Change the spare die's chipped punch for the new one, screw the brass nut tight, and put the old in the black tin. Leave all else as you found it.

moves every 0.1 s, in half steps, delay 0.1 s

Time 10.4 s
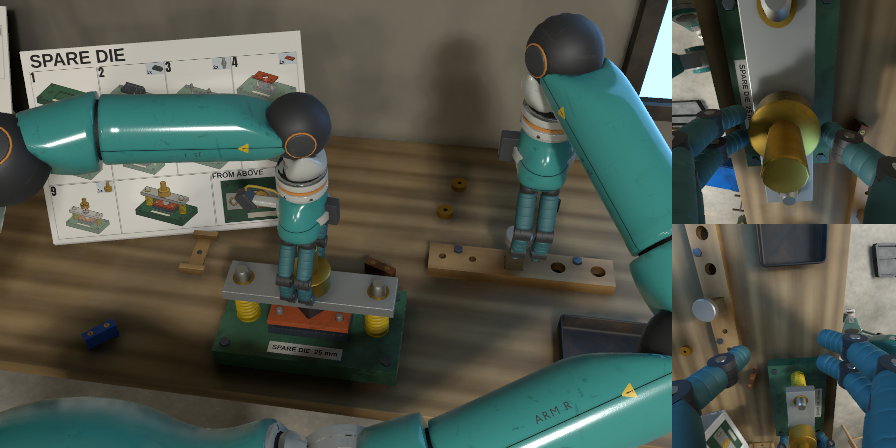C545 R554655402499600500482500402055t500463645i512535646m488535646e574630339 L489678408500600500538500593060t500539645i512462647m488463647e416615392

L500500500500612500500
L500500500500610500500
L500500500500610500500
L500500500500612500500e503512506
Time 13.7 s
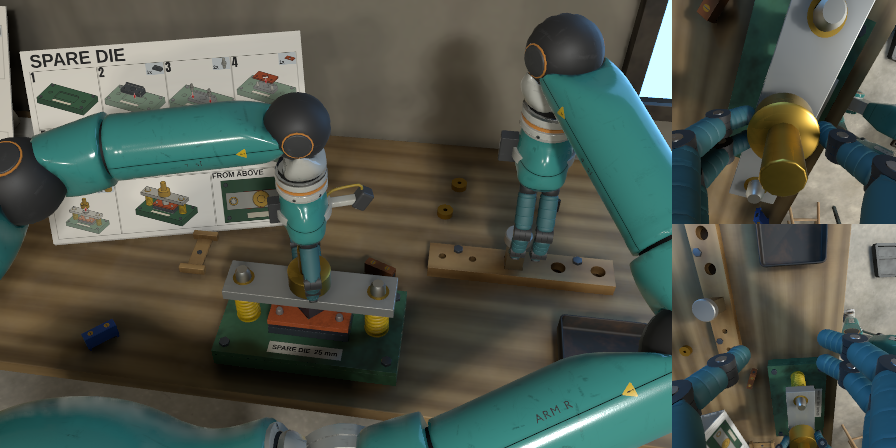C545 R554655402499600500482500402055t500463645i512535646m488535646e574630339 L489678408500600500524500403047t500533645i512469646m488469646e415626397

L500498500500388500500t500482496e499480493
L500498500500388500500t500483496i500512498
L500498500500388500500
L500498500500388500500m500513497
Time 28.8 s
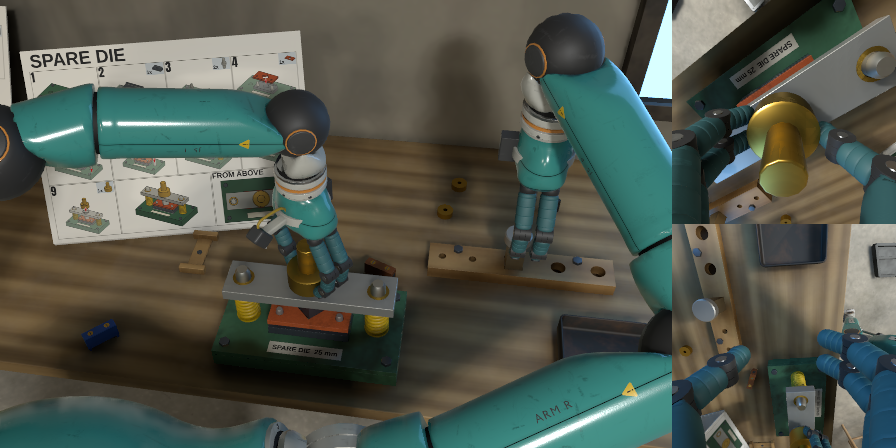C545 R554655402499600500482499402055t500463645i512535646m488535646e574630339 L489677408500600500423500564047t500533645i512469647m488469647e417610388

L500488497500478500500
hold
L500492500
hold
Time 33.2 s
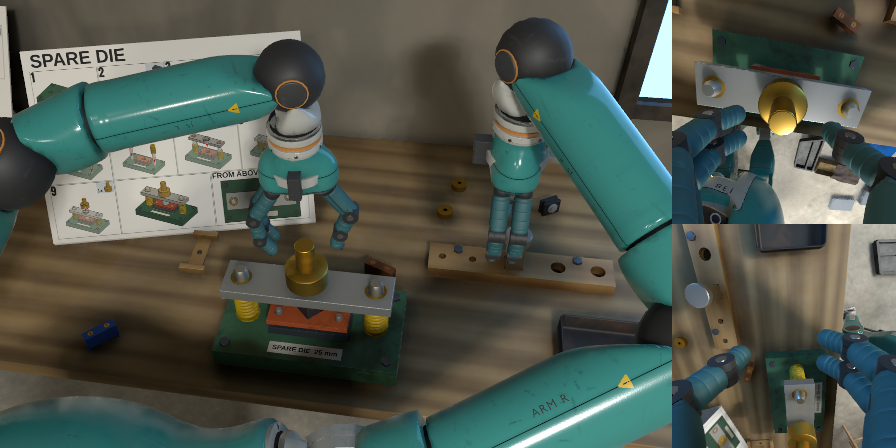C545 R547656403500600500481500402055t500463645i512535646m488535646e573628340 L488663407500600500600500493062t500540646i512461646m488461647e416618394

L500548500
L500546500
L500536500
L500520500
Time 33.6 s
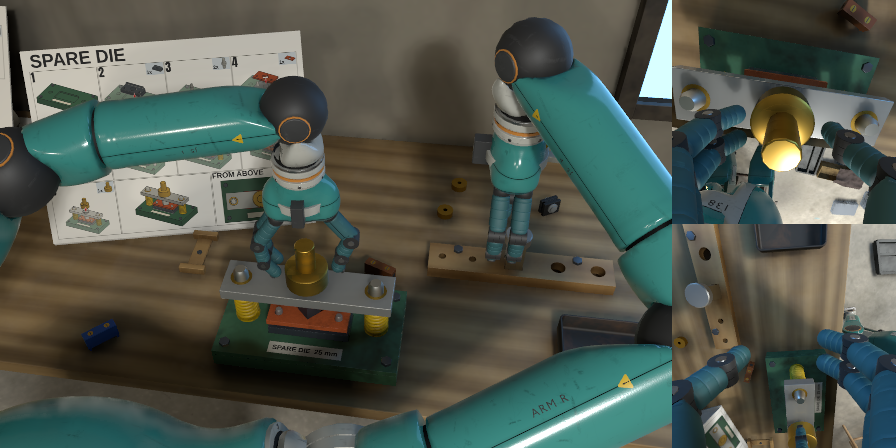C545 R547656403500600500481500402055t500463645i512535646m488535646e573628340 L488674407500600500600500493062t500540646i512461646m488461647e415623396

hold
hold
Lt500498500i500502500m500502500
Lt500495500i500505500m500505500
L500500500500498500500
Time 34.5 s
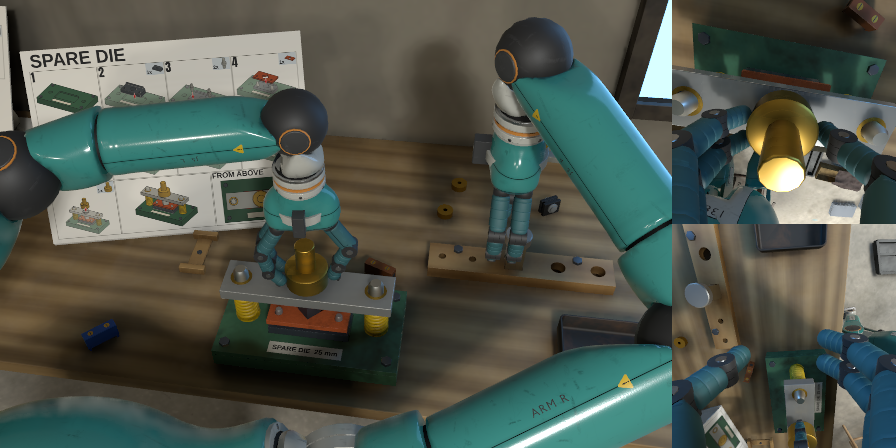C545 R547656403500600500481500402055t500463645i512535646m488535646e573628340 L488677407500600500600500495051t500534646i512466647m488467647e415624397

L500500500500466500500t500491498i500506499m500506499
L500500500500438500500t500482495i500513497m500512497
L501500499500414500500t500474492i500520495m500518495
L500498500500404500500
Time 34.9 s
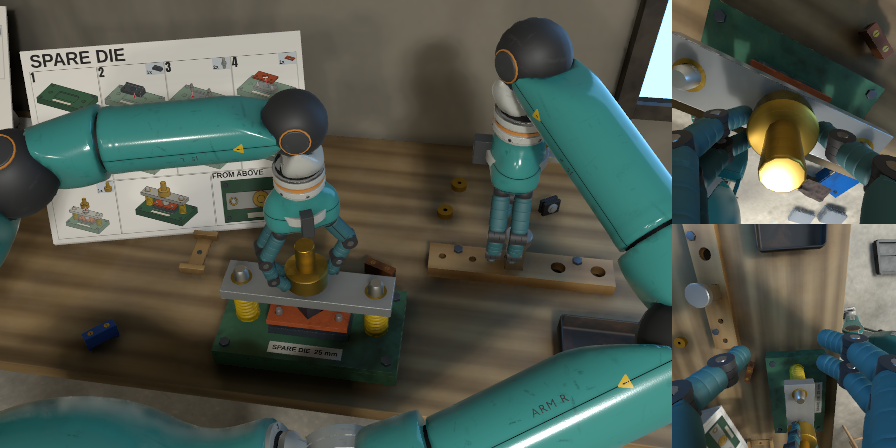C545 R547656403500600500481500402055t500463645i512535646m488535646e573628340 L488677408500600500595500530048t500533645i512467646m488469646e415623397

L500498500500400500500m500518496e500480492
L499498499500398500500
L500498497500402500500i500519496
L500498497500400500500
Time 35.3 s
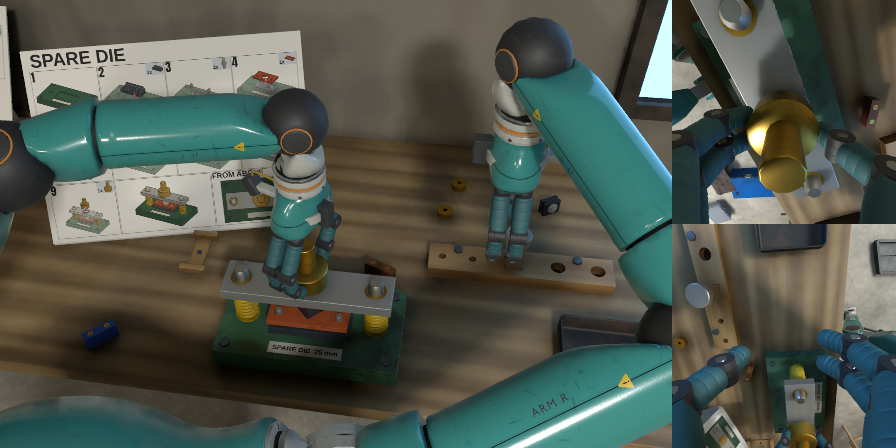C545 R547656403500600500481500402055t500463645i512535646m488535646e573628340 L488677408500600500549500587047t500532645i512468646m488469646e415620395

L500498497500400500500
L500498497500402500500
L500498497500402500500
L502498496500402500500
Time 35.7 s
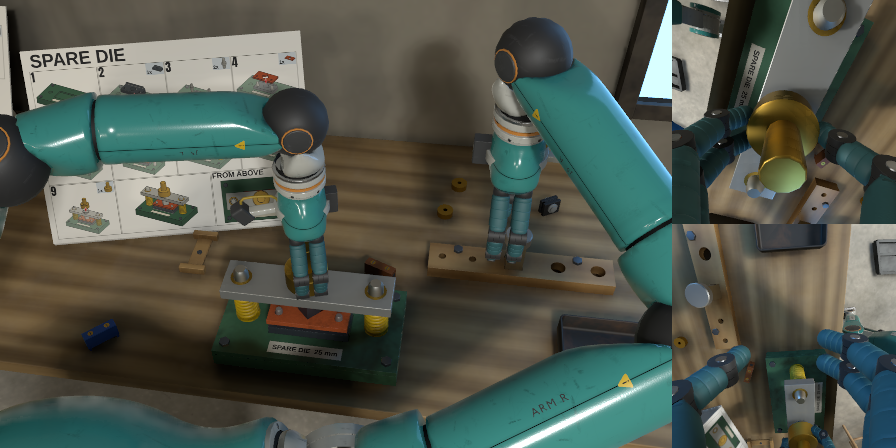C545 R547656403500600500481500402055t500463645i512535646m488535646e573628340 L488677408500600500477500597047t500533645i512468646m488469646e415617394

L502498496499400499500e505476485
L502498496499400499500
L502498496500408500500
L503492494500444500500
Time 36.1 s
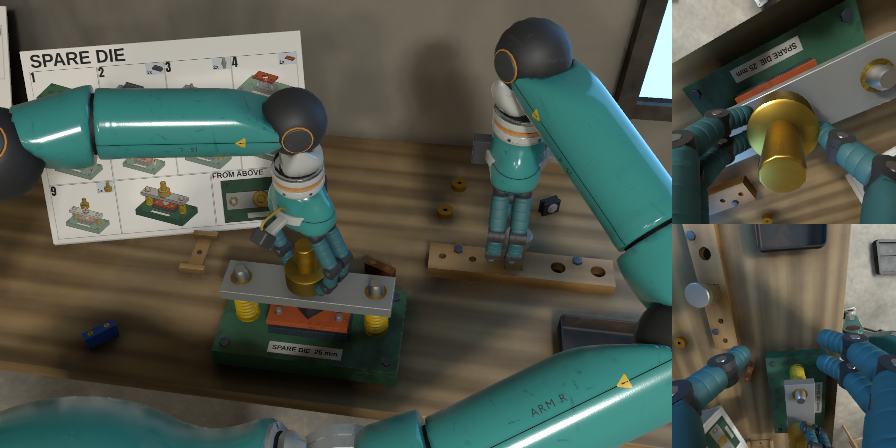C545 R547656403500600500481500402055t500463645i512535646m488535646e573628340 L488677408500600500417500555047t500533645i512468646m488469646e416612391

L503488494500480500500
L503488494
hold
hold
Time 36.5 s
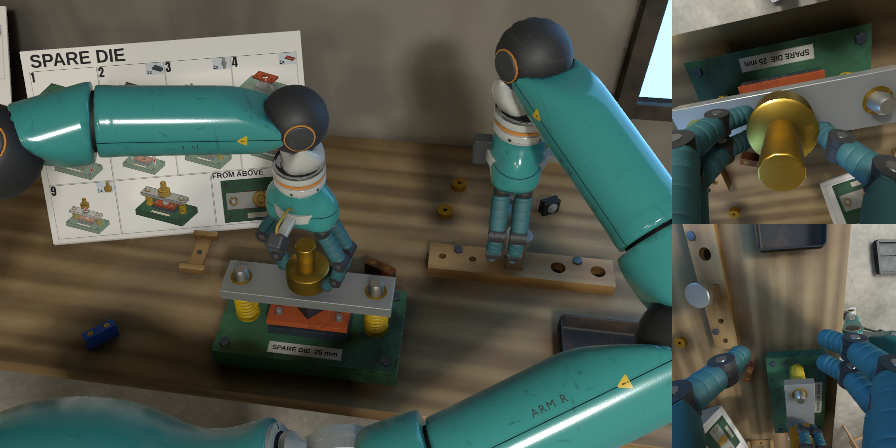C545 R547656403500600500481500402055t500463645i512535646m488535646e573628340 L488675407500600500408500540047t500532645i512468647m488469647e416610389

hold
L500474500
L494450500
L469446499
L441456498
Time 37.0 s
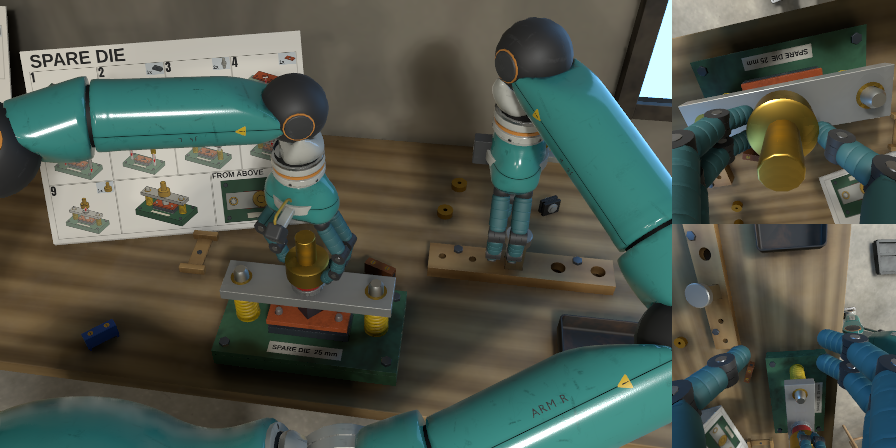C545 R547656403500600500481500402055t500463645i512535646m488535646e573628340 L488670408500600500409500540047t500532645i512468647m488469647e416608388

L415470498
R494500500 L400484496
R473504501 L394494496
R448510506 L393494497
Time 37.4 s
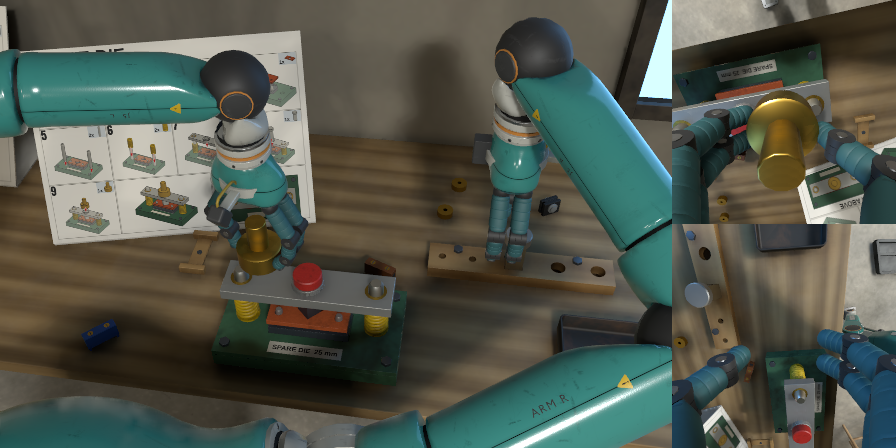C545 R547656403500600500481500402055t500463645i512535646m488535646e573628340 L471664407500600500409500540047t500532645i512468647m488469647e398601390

R421514509 L394494499
R402516510 L395494497
R394516510501498501500 L394494496
R394516510 L400494496
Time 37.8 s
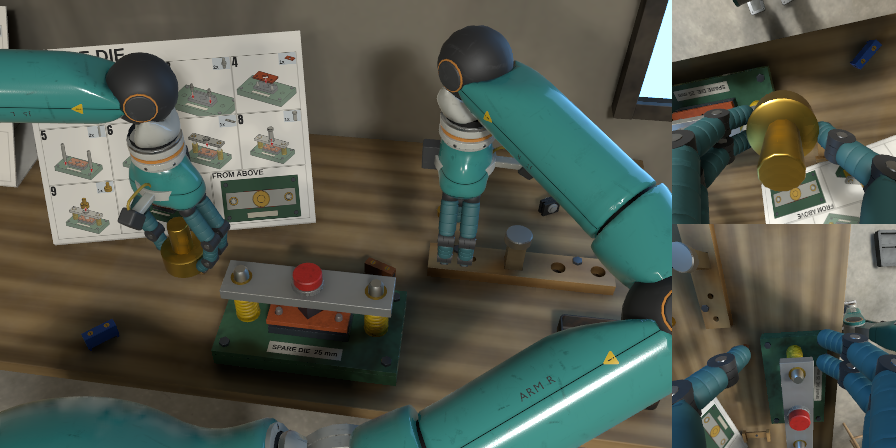C545 R531659404501600500481500402055t500463645i512535646m488535646e569622344 L448664406500600500408500540047t500532645i512468647m488469647e375598390

R395518509 L419494496
R395518509 L441496498
R396518510e444456545 L472496499
R399516510e439462547 L492496500
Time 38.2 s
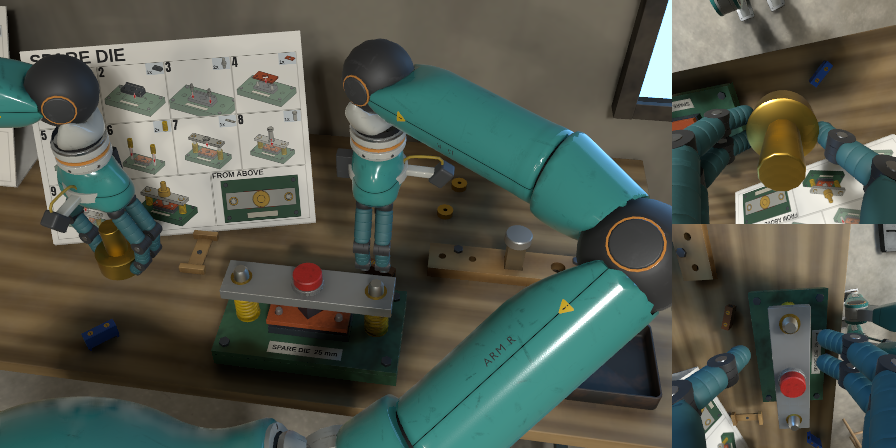C545 R508663406501600500482500402055t500463645i512535646m488535646e559610352 L430663405500600500409500540047t500532645i512468647m488469647e358599387

R419514508
R440510504501498501500
R469504502
L501498499
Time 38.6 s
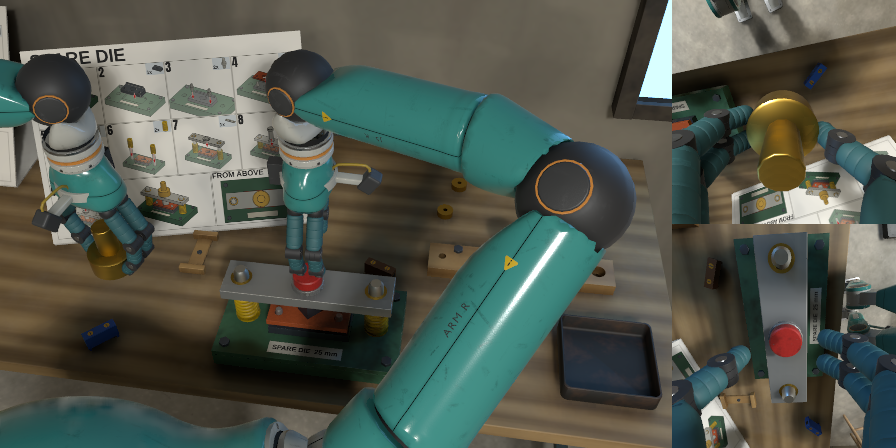C545 R490666408501600500483500402055t500463645i512535646m488535646e547603360 L429663405500600500409500540047t500532645i512468647m488469647e357599386

hold
hold
R496518501t500503500i500497500m500497500
R492538500t500505500
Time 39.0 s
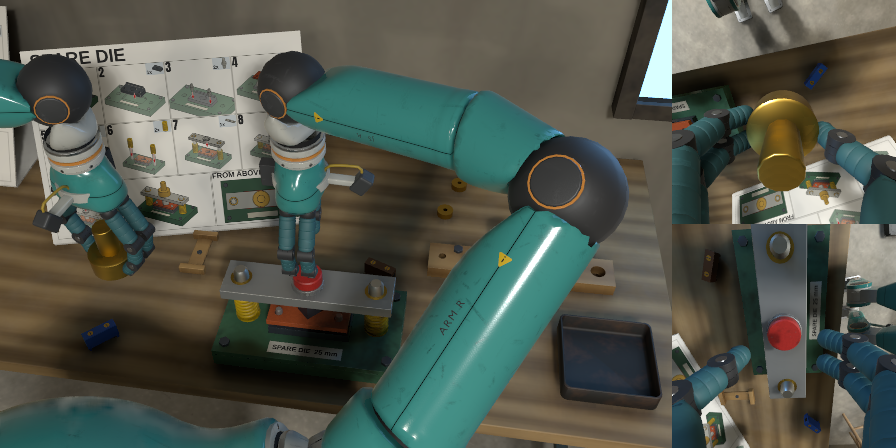C545 R489666408500600500483500401055t500463645i512535646m488535646e547602360 L429663405500600500409500540047t500532645i512468647m488469647e357599386

R493544498t500503500
R497540500t500505499i500496500m500496500
R500536500t500499500i500499500m500499500
R500532500t500499500
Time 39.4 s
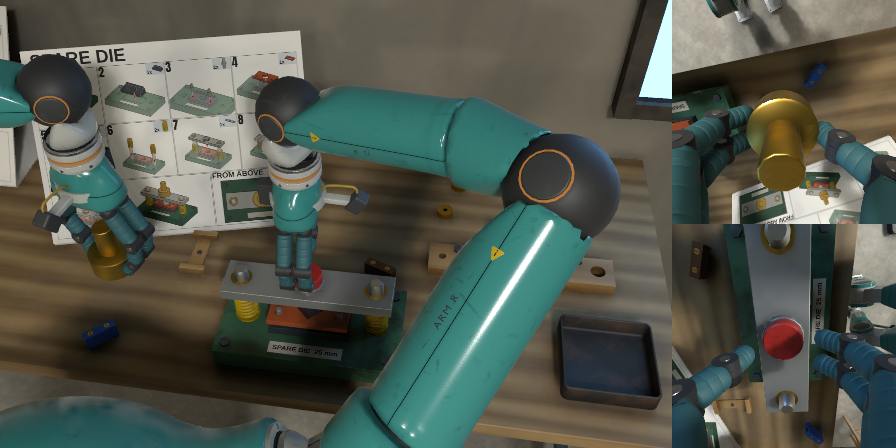C545 R487674408500600500483500401048t500467645i512532646m488532646e546603362 L429663405500600500409500540047t500532645i512468647m488469647e357599386

R500518500i500501500m500501500
hold
R500500500
hold
Rt500504500i500496500m500496500
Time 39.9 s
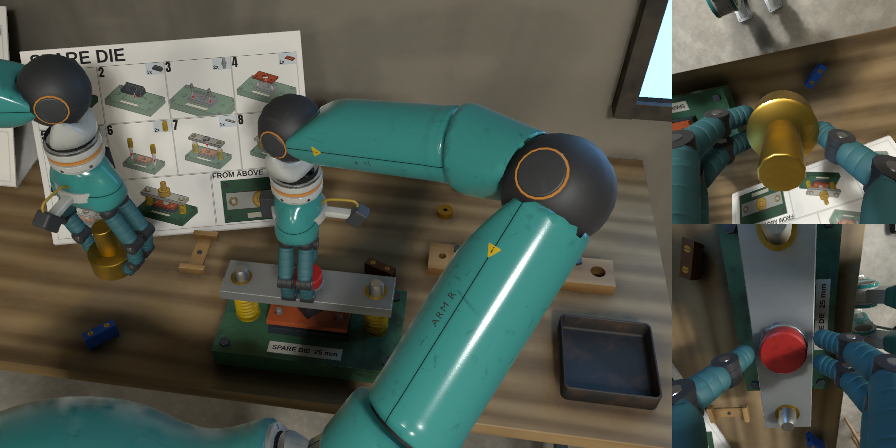C545 R488679408500600500483500401049t500466645i512532646m488532646e546604363 L429663405500600500409500540047t500532645i512468647m488469647e357599386

Rt500505500i500495500m500495500
hold
Rt500505500i500495500m500495500
Rt500505500i500495500m500495500
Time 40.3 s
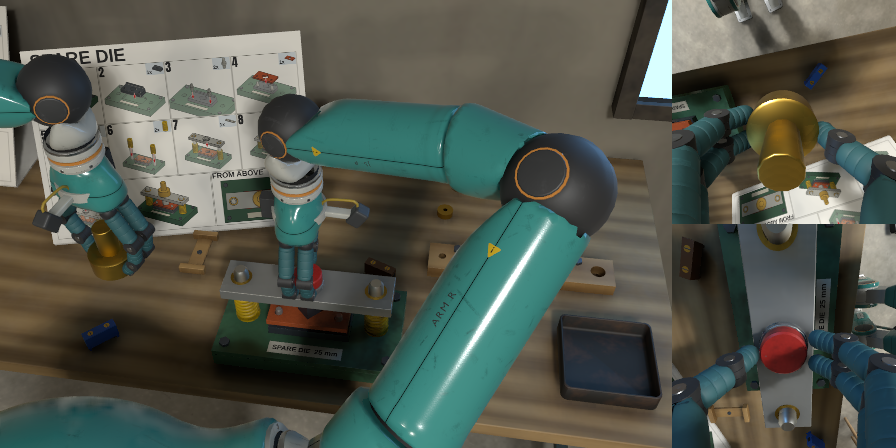C545 R488679408500600500483500401040t500471645i512528646m488528646e546604363 L429663405500600500409500540047t500532645i512468647m488469647e357599386

Rt500505500i500495500m500495500
Rt500499500i500495500m500495500
Ri500501500m500495500
Ri500501500m500495500
Rt500505499i500497499m500498499
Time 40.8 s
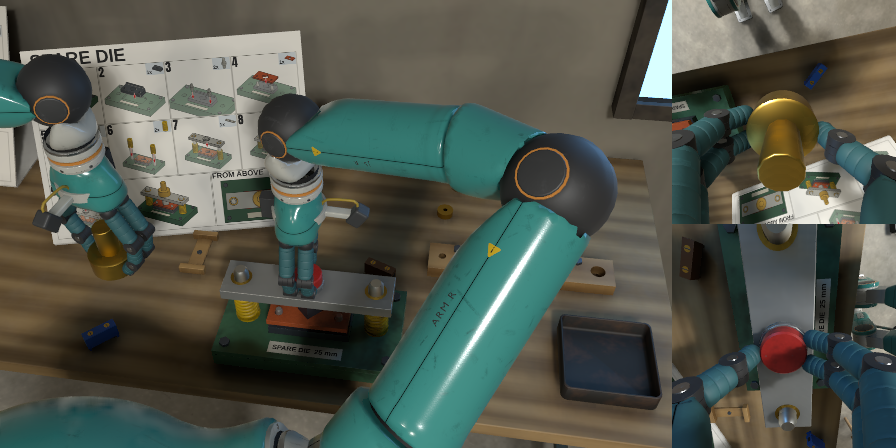C545 R487679408500600500483500401034t500472646i512524647m488521647e546604363 L429663405500600500409500540047t500532645i512468647m488469647e357599386

R500500500t500512497i500490498m500493498
Rt500512497
R500496500t500513496i500490497m500490497
R501478499t500515495i500488496m500489496
R500454497t500518494i500486496m500487496e504498493
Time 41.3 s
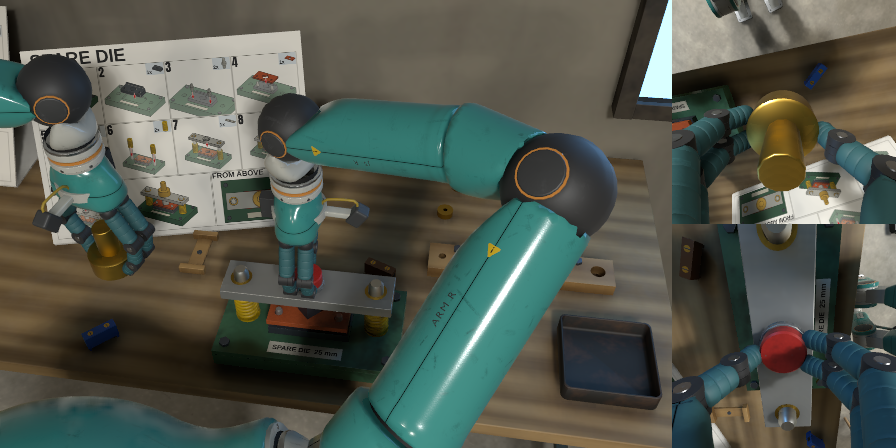C545 R488678408500600500483500401030t500474645i512523647m488520646e545604363 L429663405500600500409500540047t500532645i512468647m488469647e357599386

R499438499500500500500t500520493i500485495m500486495
R500432500t500522492i500483494m500484494
R500428500t500522491i500482493
R503434497t500522491
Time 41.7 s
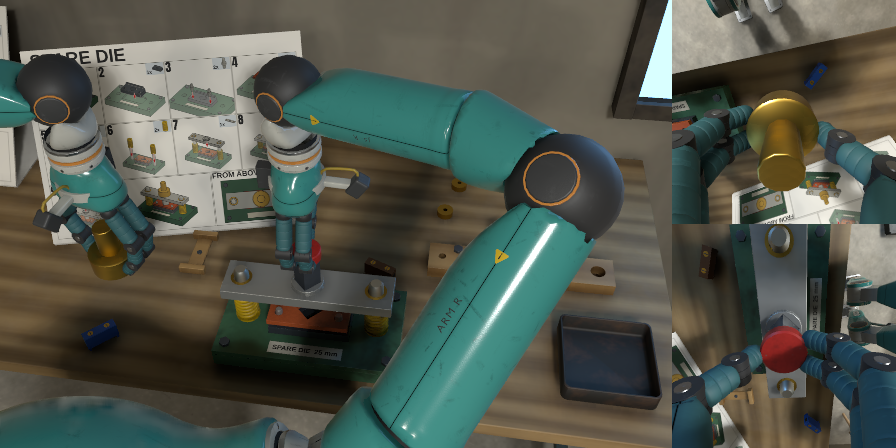C545 R488665408500600500483500401029t500475645i512523646m488520646e546602361 L429663405500600500409500540047t500532645i512468647m488469647e357599386

R521442493500504500500 Lt500476494i500520495m500518495
R544452491500508500500
R574472488500510500500
R595490484500514500500
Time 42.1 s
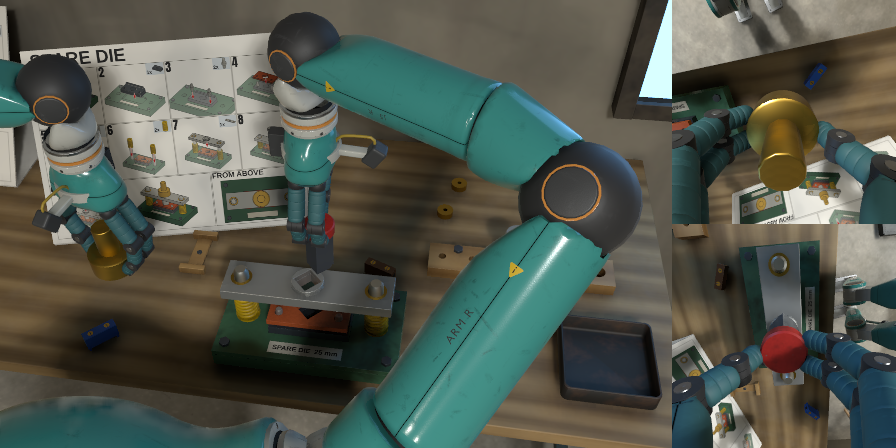C545 R494654407500600500479500402029t500475645i512523646m488520646e548601357 L429663405500600500409500540047t500532645i512468647m488469647e357599386

R605500480499516499500e569554462
R604500482499516499500
R604504482499516499500
R601510481499514499500
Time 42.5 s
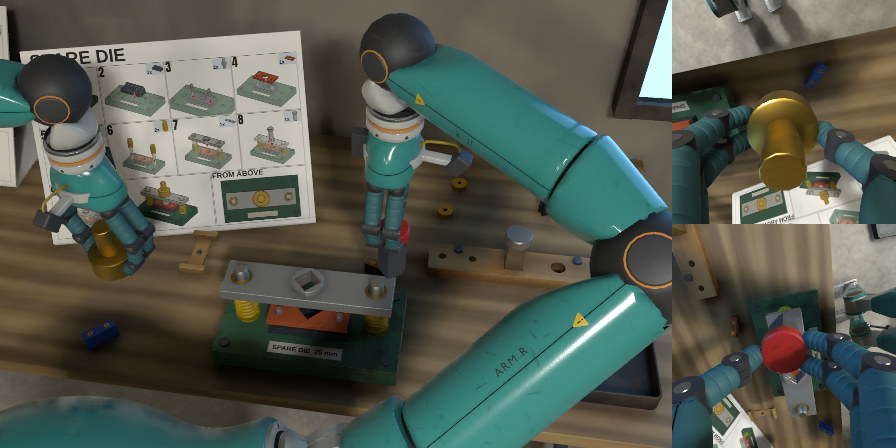C545 R517654403499600500468500405029t500475645i512523646m488520646e562612348 L429663405500600500409500540047t500532646i512468647m488469647e357598386

R601518481499514499500
R601524481501516499500
R599532483501516499500
R597538483499516499500
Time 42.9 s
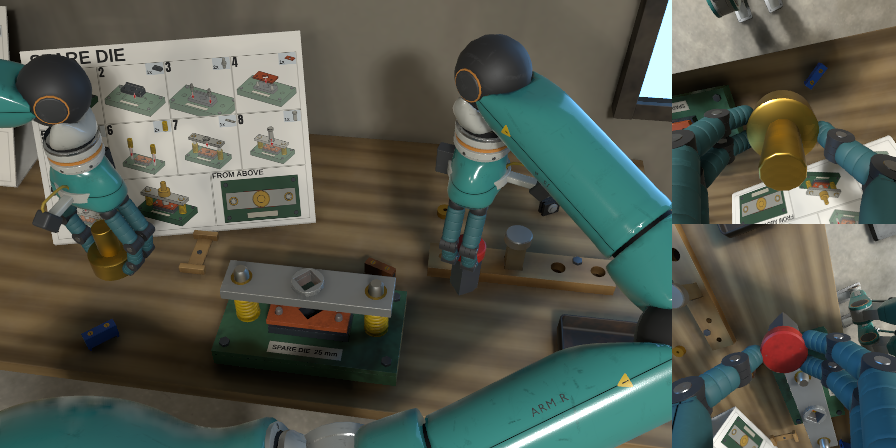C545 R539659399499600500457500410029t500475645i512523646m488520646e573628340 L429663405500600500409500540047t500532646i512468647m488469647e357599386

R597540483499516499500e522562465
R597540483500516497500e517550459
R595540481500516497500e511536459
R594540483499514499500e507520458
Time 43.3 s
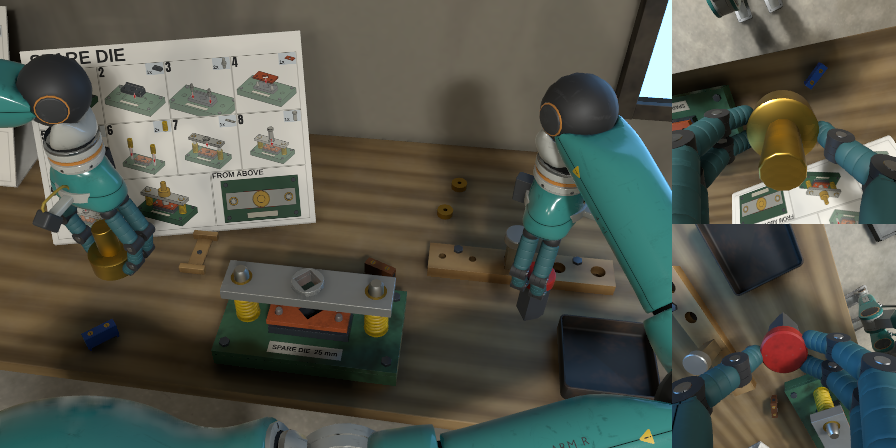C545 R560668395499600500447500415029t500475645i512523646m488520646e579642332 L429663405500600500409500540047t500532646i512468647m488469647e357599386

R592540484499514499500e504508458
R591538485500514497500e501494458
R574530488501512499500e499490467
R551520490501508499500e499490482
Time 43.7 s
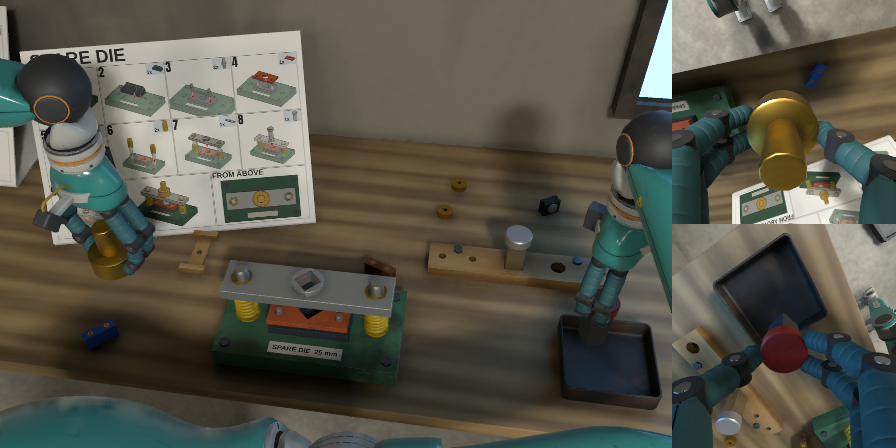C545 R580677392499600499438499422029t500475645i512523646m488520646e580645323 L429663405500600500409500540047t500532646i512468647m488469647e357599386

R526508495e499494487
R507500499500502497500
hold
hold
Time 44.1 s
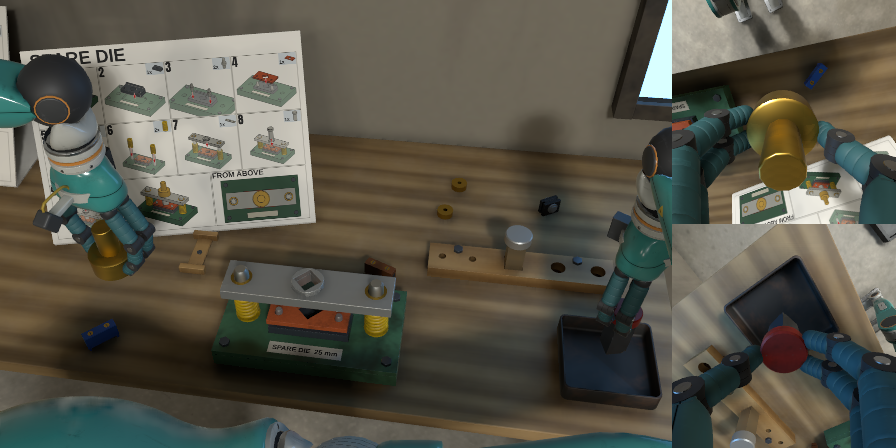C545 R585679391500600500436500423029t500475645i512523646m488520646e580643320 L429663405500600500409500540047t500532646i512468647m488469647e357599386

hold
hold
R500516500
R500534500
R499542499
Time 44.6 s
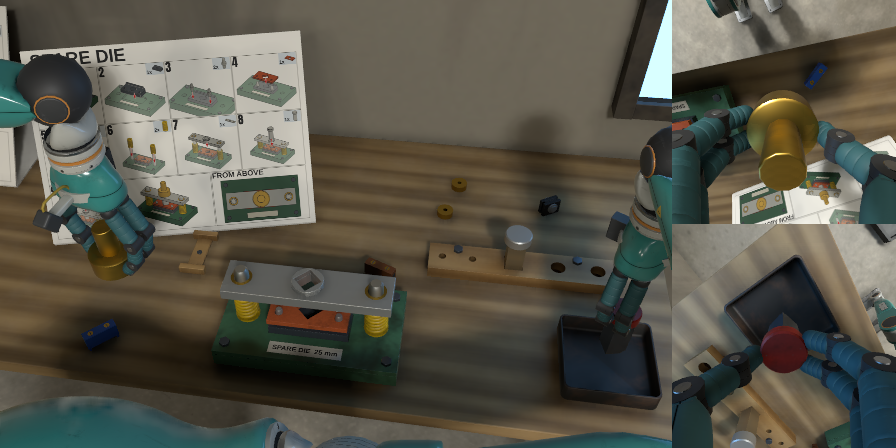C545 R585681391500600500436500423029t500475645i512523646m488520646e580643320 L429663405500600500409500540047t500532646i512468647m488469647e357599386

R499536499
R500524500
R500512500
R500508500
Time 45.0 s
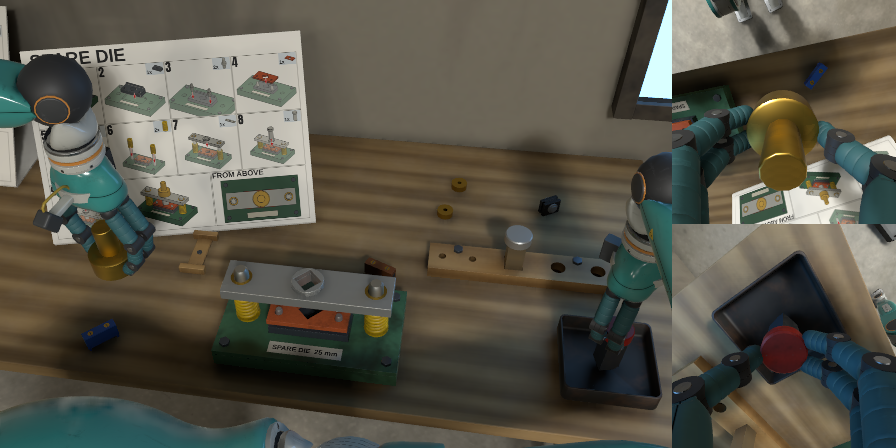C545 R585689391500600500436500423029t500475645i512523646m488520646e580645318 L429663405500600500409500540047t500532646i512468647m488469647e357599386

R500506497
R500504497
hold
hold
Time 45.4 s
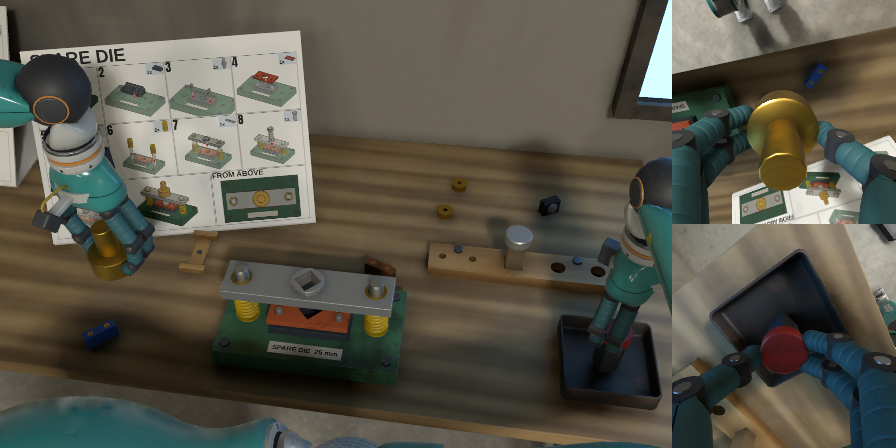C545 R585690391500600500436500423029t500475645i512522646m488520646e580645318 L429663405500600500409500540047t500532646i512468647m488469647e357599386

R501504499t500511496i500490497m500492497
Rt500501500i500500501m500500501
R501502499t500499500i500502500m500502500
R501498499t500498500i500503500m500503500
R501480499t500497500i500503500m500504500
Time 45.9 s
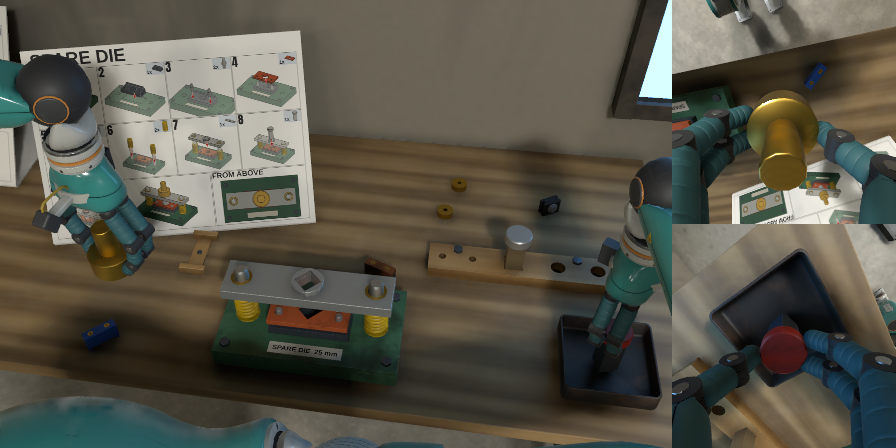C545 R585690391500600500436500423033t500473645i512524647m488522647e580645318 L429663405500600500409500540047t500532646i512468647m488469647e357599386

R500458500t500492500i500508500m500511500
R494444508t500488500i500510500m500514500
R488444519500502500500t500493500m500511500
R473462545500508500500i500505500m500505500
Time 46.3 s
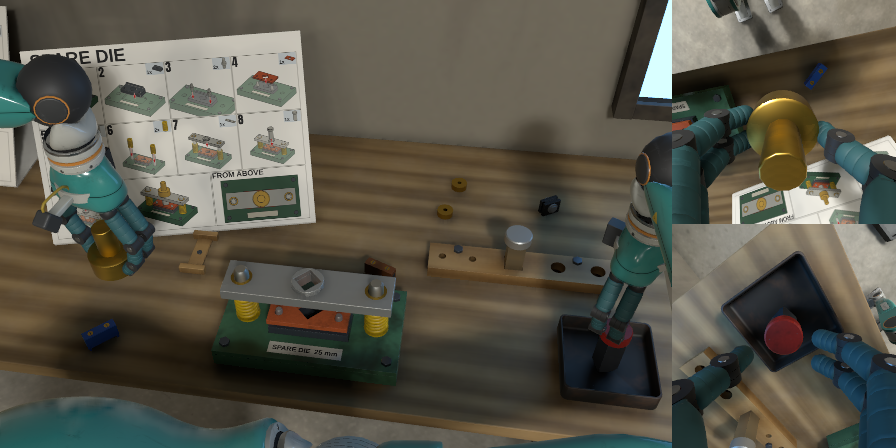C545 R585681392500600500435500424052t500464645i512532647m488533647e580644320 L429663405500600500409500540047t500532646i512468647m488469647e357599386

R461482570500514500500
R454496582500516500500
R452500586500516500500
R454500585500514500500
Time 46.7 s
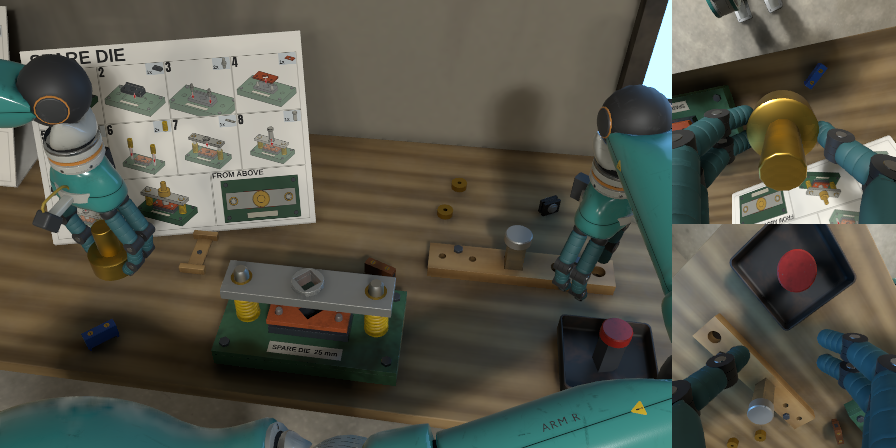C545 R576677407500600500428500430056t500463645i512535647m488536647e577636333 L429663405500600500409500540047t500532646i512468647m488469647e357599386

R454500585501514501500
R453502584503516500500
R456502578501514499500
R466500563500510500500
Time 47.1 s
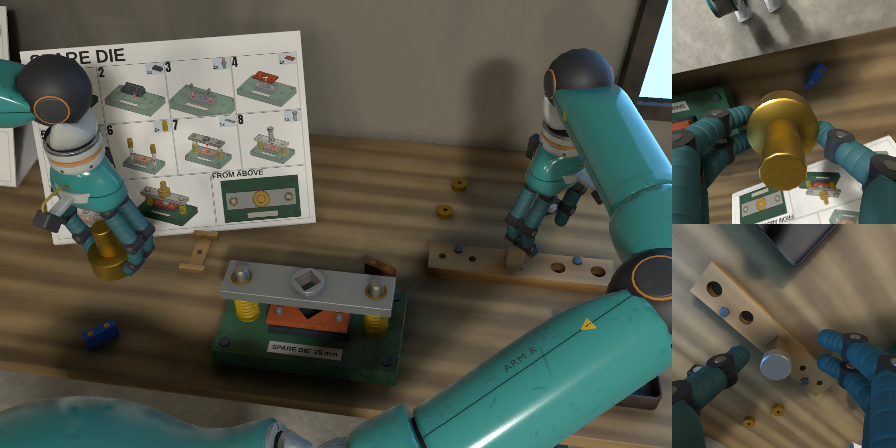C545 R566678426500600499421500439056t500463645i512536647m488536647e569625350 L429663405500600500409500540047t500532646i512468647m488469647e357599386

R475500546501508501500
R488500522503504500500
hold
hold
